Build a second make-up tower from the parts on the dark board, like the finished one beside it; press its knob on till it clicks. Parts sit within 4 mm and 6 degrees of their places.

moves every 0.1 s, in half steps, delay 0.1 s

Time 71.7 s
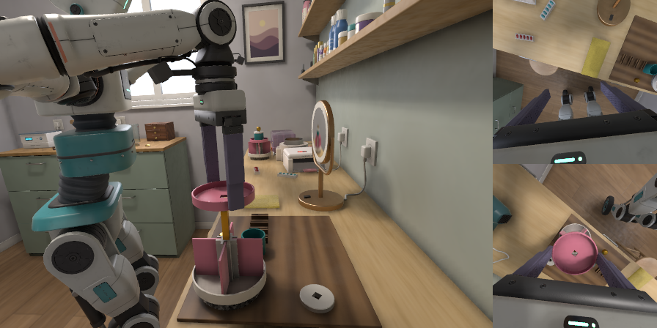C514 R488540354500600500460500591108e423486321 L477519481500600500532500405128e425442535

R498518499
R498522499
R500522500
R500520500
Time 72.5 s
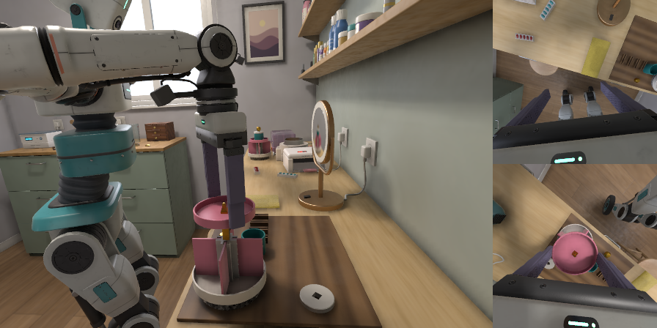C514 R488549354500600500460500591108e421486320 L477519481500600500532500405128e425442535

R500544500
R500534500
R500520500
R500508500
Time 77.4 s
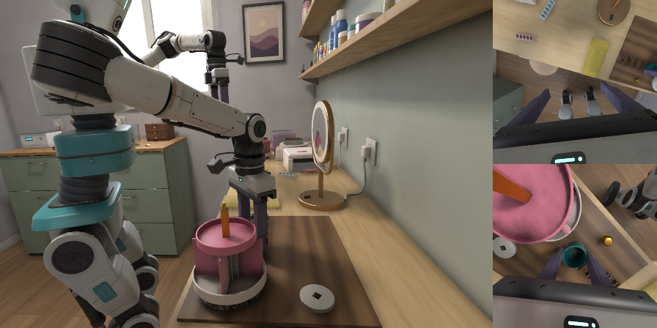C514 R500581381500600500451500587054e449486333 L477519481500600500532500405128e425442535

R500442500
R500422500
R500408500
R498404495
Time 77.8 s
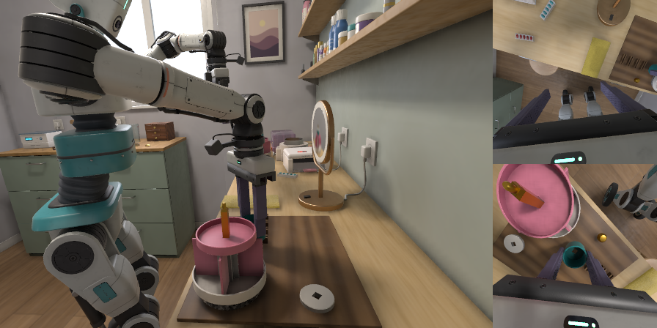C514 R500570382500600501451500587054e446485331 L477519481500600500532500405128e425442535

R493406484
R489410474
R480418458499502502500
R475428443499506502500
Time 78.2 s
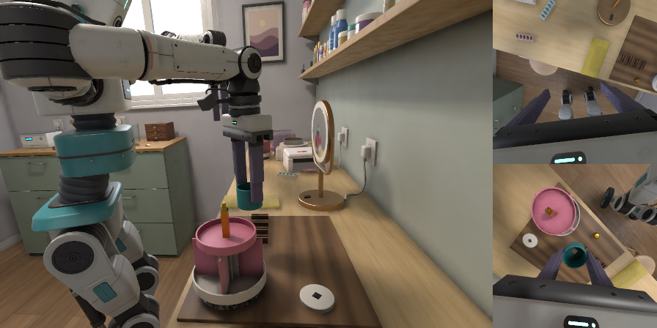C514 R499549378500600501451500587054e442482329 L477519481500600500532500405128e425442535

R469442432500508500500
R466454427500508500500
R467468425499508502500
R469484432497506501500
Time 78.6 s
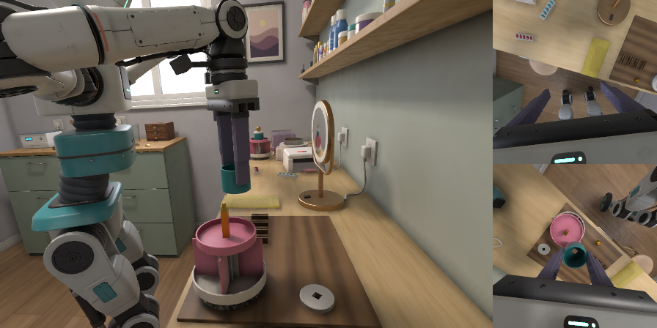C514 R491534362501600501456499590054e428484322 L477519481500600500532500405128e425442535

R480506458497504501500e467516491
R493522484e484512496
R501518496e496504500
Re497502501
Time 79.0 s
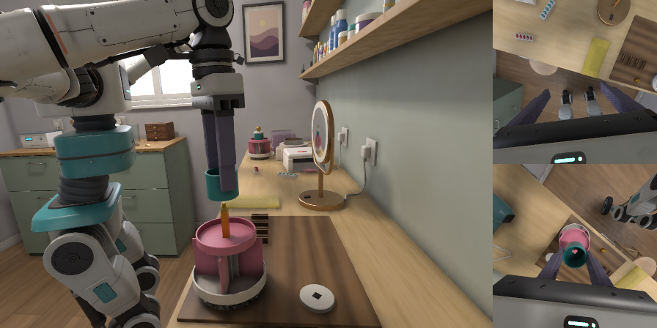C514 R488536354500600500459500591054e423486321 L477519481500600500532500405128e425443535

hold
hold
R499510502501500498500
R497518501
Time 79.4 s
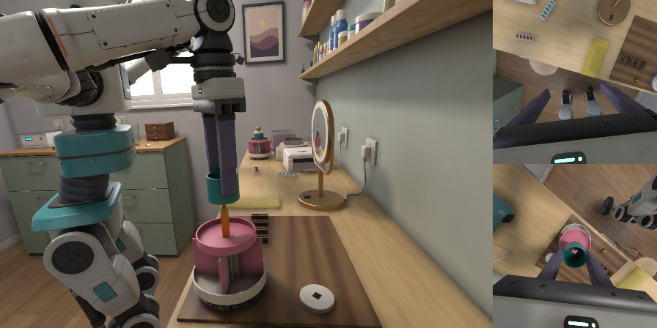C514 R488536354500600500459500591054e423487321 L477519481500600500532500405128e425442535

R498520499
R500520500503500499500
R500520500
R498522499
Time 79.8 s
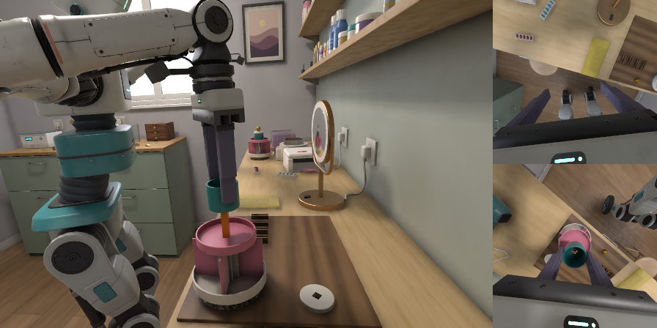C514 R488540354501600501459499591054e421487320 L477519481500600500532500405128e425442535

R500530500
R500540500
R500544500
R500542500
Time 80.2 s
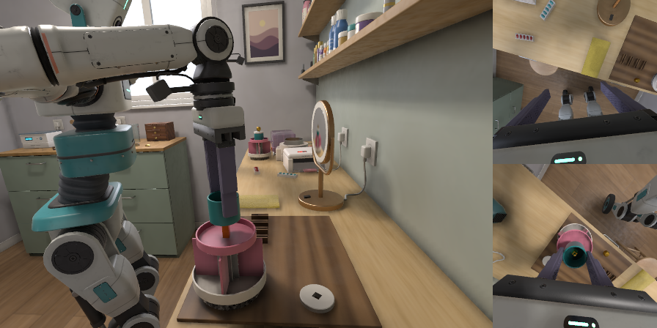C514 R488548354501600501459499591054e420487320 L477519481500600500532500405128e425442535

R500532500
R500520500
hold
R500502500
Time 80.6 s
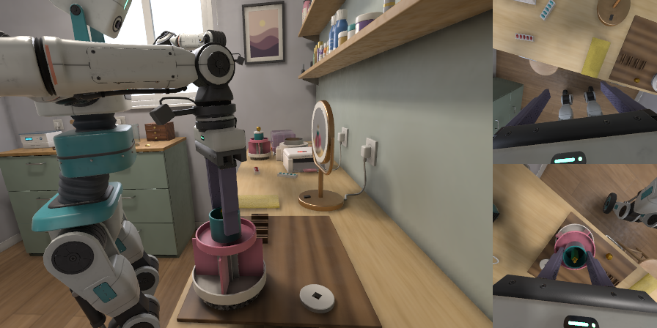C514 R488554354501600501459499591054e420487320 L477519481500600500532500405128e425442535

hold
hold
R500502500500500500516
hold
hold
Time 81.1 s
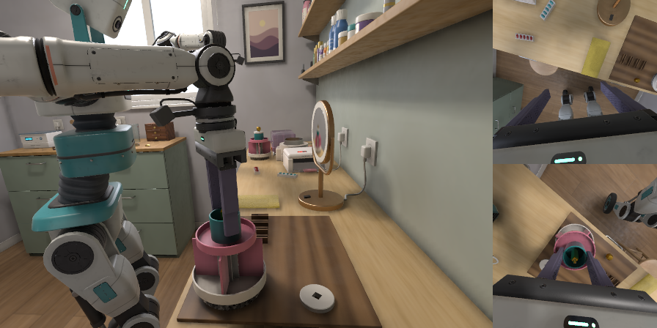C514 R488554354501600501459499591054e420487320 L477519481500600500532500405128e425442535

hold
hold
hold
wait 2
R500484500
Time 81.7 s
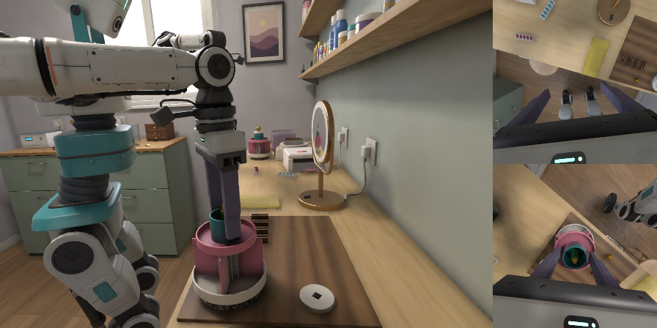C514 R488555354501600501459499591070e420487320 L477519481500600500532500405128e425442535

R500462500
R507436498
R519424495
R551458486
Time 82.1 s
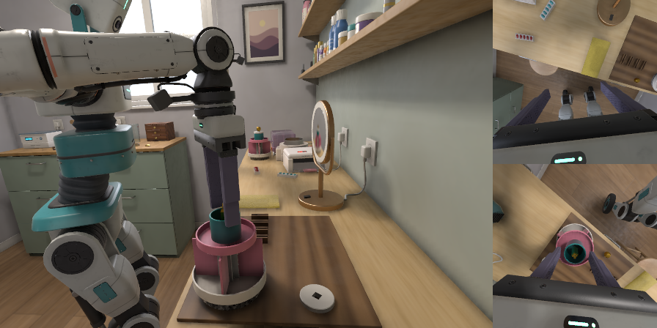C514 R489544354501600501459499591070e422486320 L477519481500600500532500405128e425442535

R578508477499500502504
R585544475
R583560475
R581566474496502499500
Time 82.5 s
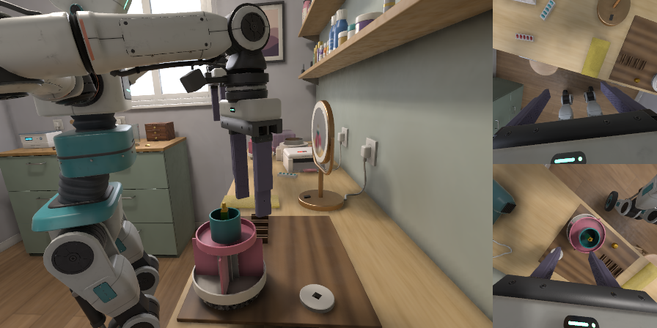C514 R505547349500600502459498591074e435483325 L477519481500600500532500405128e425442535

R580568476e566490534 Le499500502
R573572479
R562574479
R543582484
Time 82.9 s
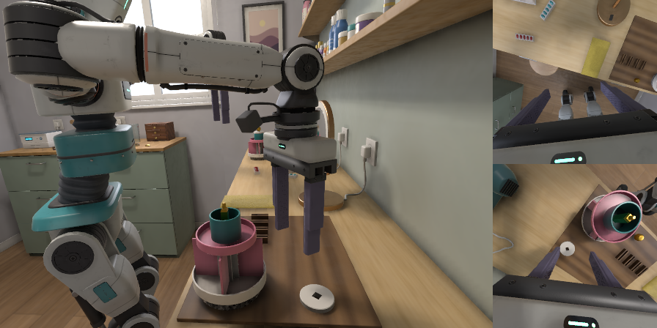C514 R521562345499600501460499591074e450483334 L477519481500600500532500405128e425442535

R530580490
R517564494
R508544497
R501524498
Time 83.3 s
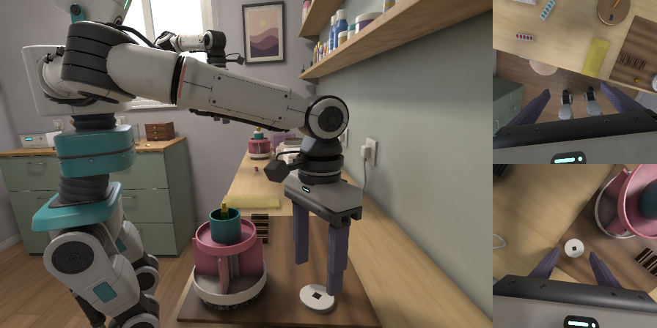C514 R527577343500600500460500591074e456487339 L477519481500600500532500405128e425442535

hold
hold
hold
R500516500499500502500
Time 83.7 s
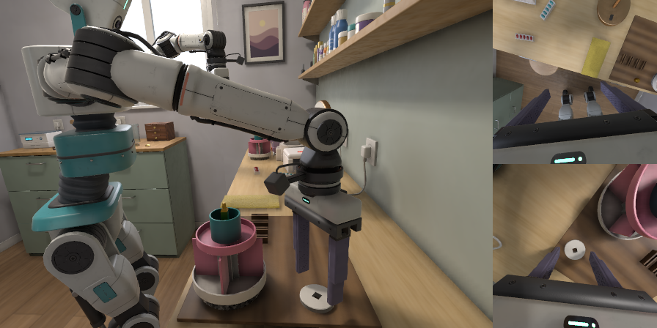C514 R527579343501600500460500591074e455487339 L477519481500600500532500405128e425442535

R500532500
R500534500
R500528500
R501514498
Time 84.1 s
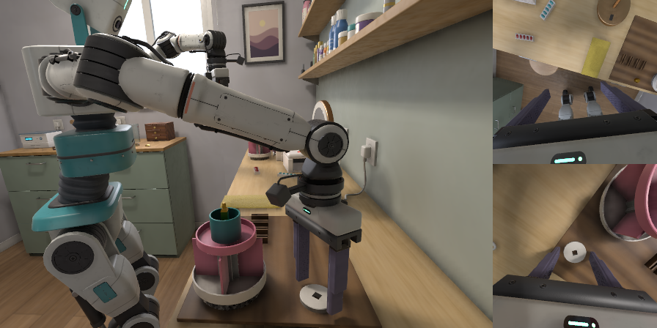C514 R527584343499600500460500591074e457489340 L477519481500600500532500405128e425442535

R500504500
hold
R500500500500502500480
hold
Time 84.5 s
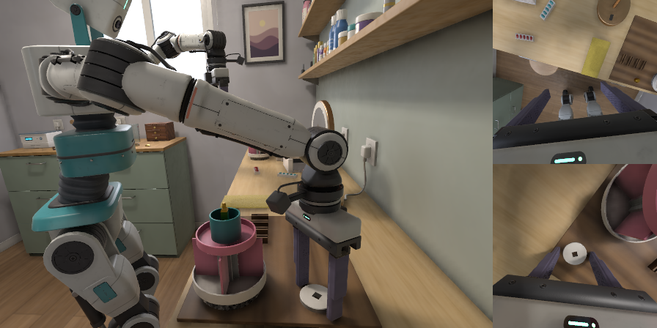C514 R527586343500600500460500591074e458490341 L477519481500600500532500405128e425442535

hold
hold
hold
R500500500500500500495
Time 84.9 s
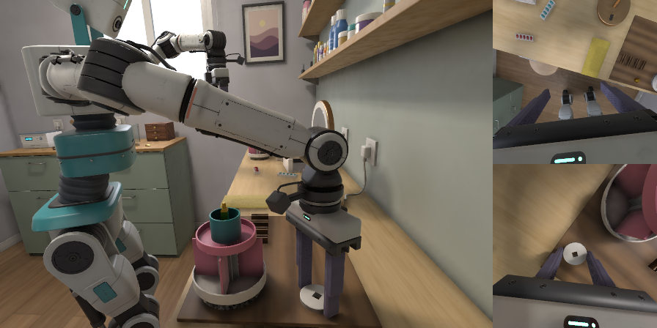C514 R527586343500600500460500592057e458490341 L477519481500600500532500405128e425442535

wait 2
R500482500500500500504
R500462500
R493432502
R485410505500498500500
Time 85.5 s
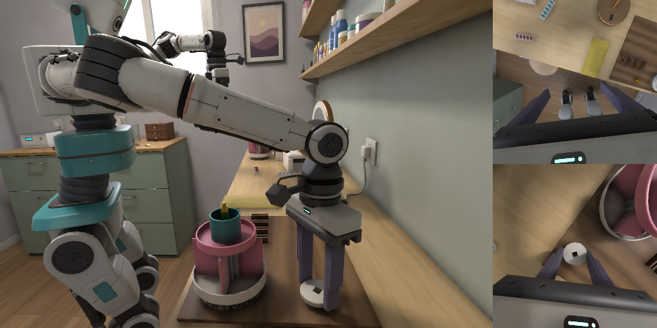C514 R527582343500600500460500592057e456489340 L477519481500600500532500405128e425442535

R474406507500494500500
R466412510501488503500
R459424512501478503500
R451434515499468502500
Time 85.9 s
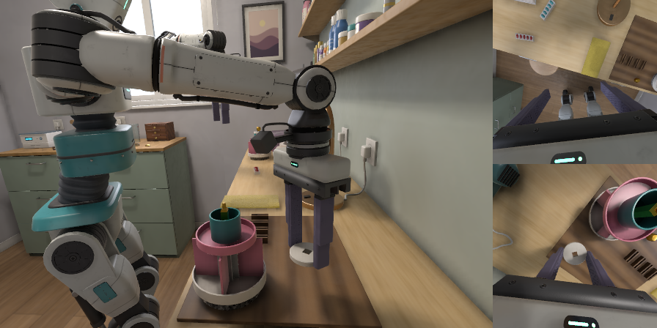C514 R521560344500600500454500589057e446483331 L477519481500600500532500405128e425442535

R439434519499462502500
R429428522501462503500
R427424523502464501500
R427426523501462503500
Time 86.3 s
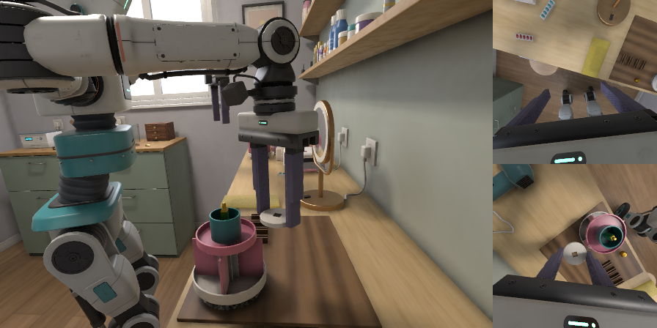C514 R509547348501600499434501575057e437483326 L477519481500600500532500405128e425442535

R434440521501462503500
R443458519501464503500
R451492515501474503500
R458522514501484503500
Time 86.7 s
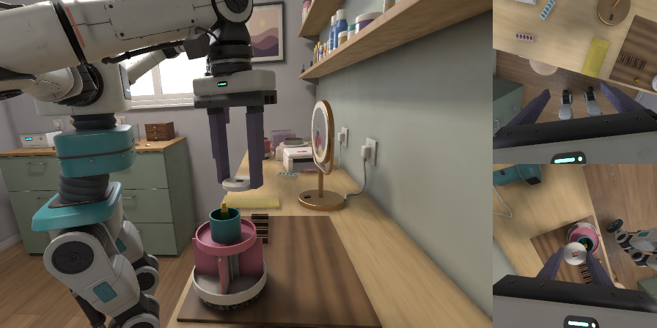C514 R494533352501600499416501554057e427484322 L477519481500600500532500405128e425442535

R475538509e478514496
R490538505e487512499
R497522501500500500500
hold
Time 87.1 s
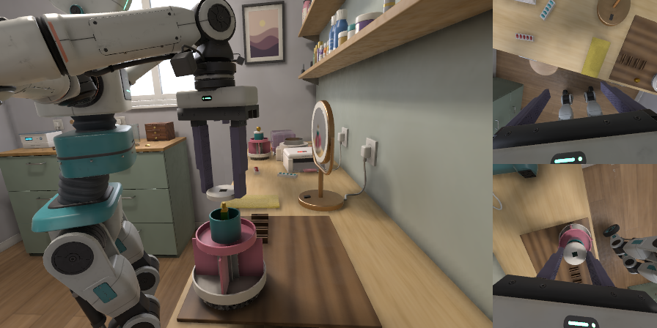C514 R488540354500600500412500548057e422487321 L477519481500600500532500405128e425442535

R500502500
hold
hold
R500510500
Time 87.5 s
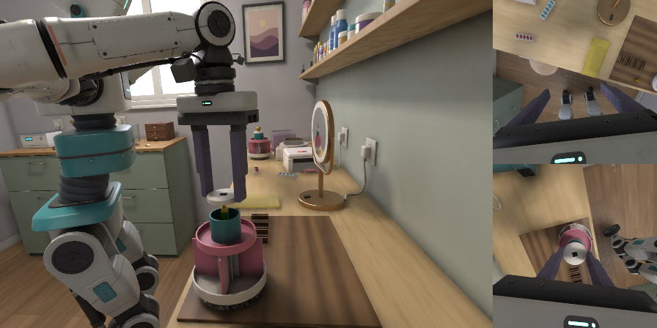C514 R488541354500600500412500548057e422487321 L477519481500600500532500405128e425442535

R500520500
R500524500
R500522500
R500520500
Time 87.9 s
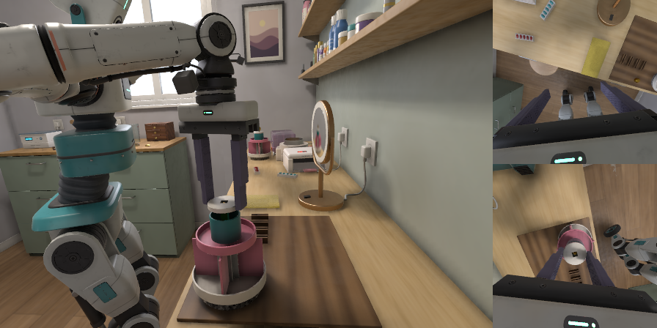C514 R488545354500600500412500548057e422487320 L477519481500600500532500405128e425442535

R500518500
hold
R500502500
hold
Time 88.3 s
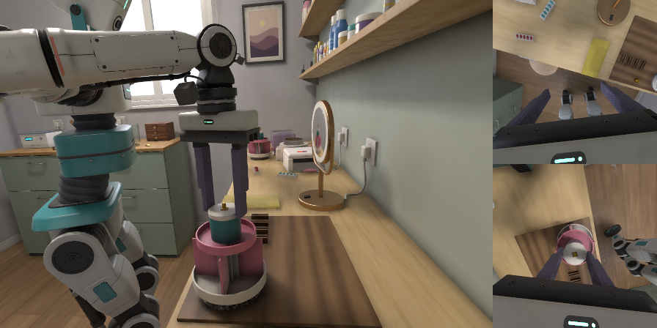C514 R488548354500600500412500548057e421487320 L477519481500600500532500405128e425442535

hold
R500500500500500500515
hold
hold
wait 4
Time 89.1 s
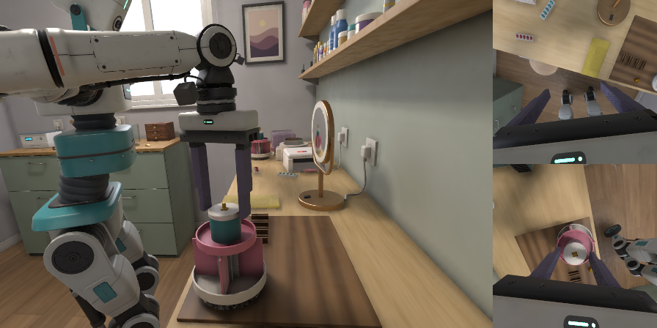C514 R488548354500600500412500547072e421487320 L477519481500600500532500405128e425442535

hold
R500486500
R501472503
R498458521
R493458545500500500470
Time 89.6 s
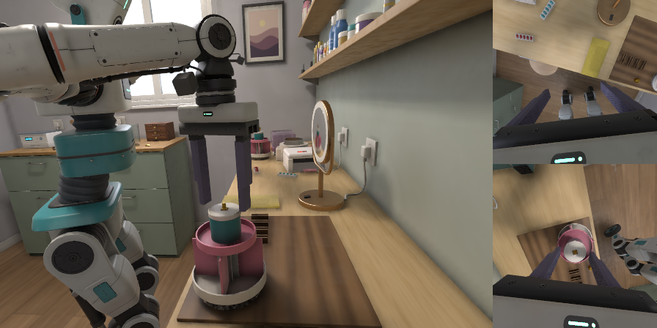C514 R488542356500600500412500548072e423487321 L477519481500600500532500405128e425442535

R489490567
R486526578
R487544583
R489548584502498501500
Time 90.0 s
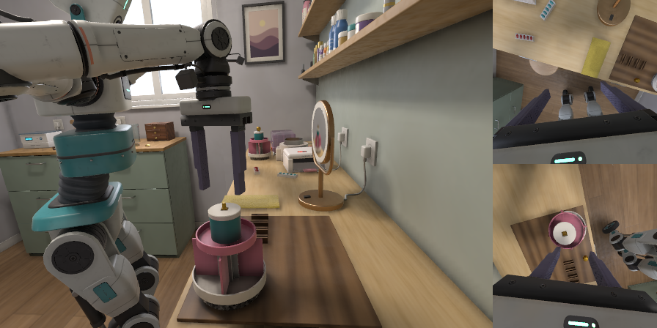C514 R486544370500600499412501548061e427485322 L477519481500600500532500405128e425442535

R488554581
R488558575
R490562558
R494566543
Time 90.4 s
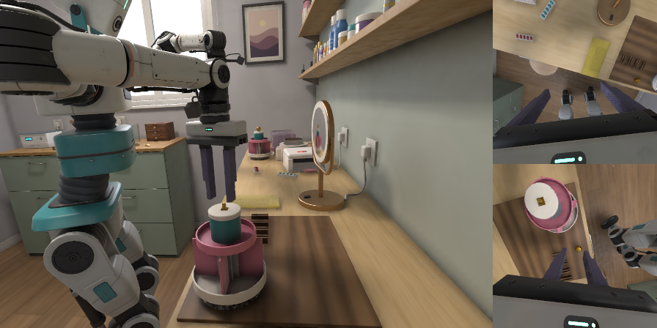C514 R483558388500600499412500547042e440483327 L477519481500600500532500405128e425442535

R495570528e526500515 Le500500500
R498570516e521500512
R500554506
R498538499
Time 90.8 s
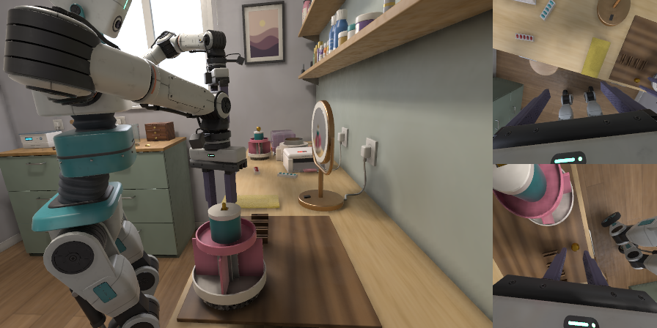C514 R482572392500600499412500547042e445484331 L477519481500600500532500405128e425442535

R500518500
hold
hold
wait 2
R500510500
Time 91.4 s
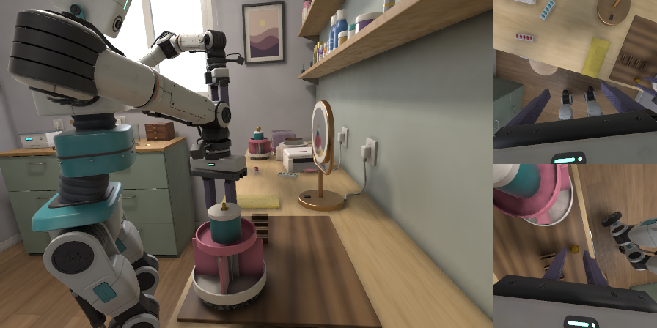C514 R482575392500600500412500547042e446484331 L477519481500600500532500405128e425442535

R500524500502498501500
R498538499
R499544497500500500500
R500534500
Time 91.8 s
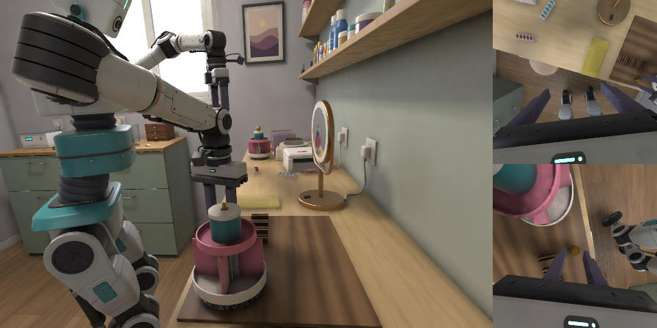C514 R482581392500600500411499546042e447486332 L477519481500600500532500405128e425442535

R500522500
hold
R500502500
hold
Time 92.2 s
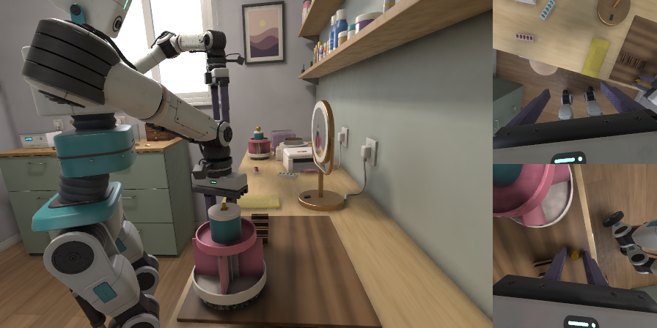C514 R482585392500600500411500546042e448487333 L477519481500600500532500405128e425442535

R500500500500500500480
hold
hold
hold
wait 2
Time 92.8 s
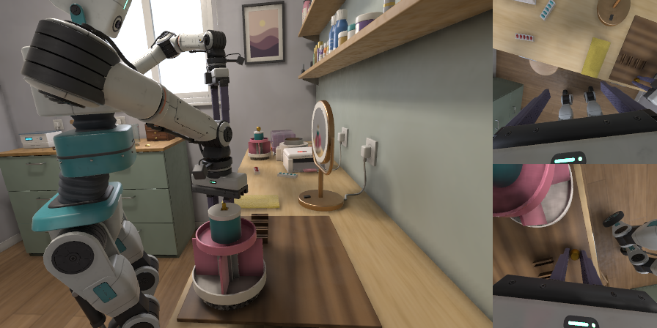C514 R482585392500600500411500546025e448487333 L477519481500600500532500405128e425442535

hold
R500500500500500500496
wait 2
R500486500500500500504
R500466500
R501440498
R500420494
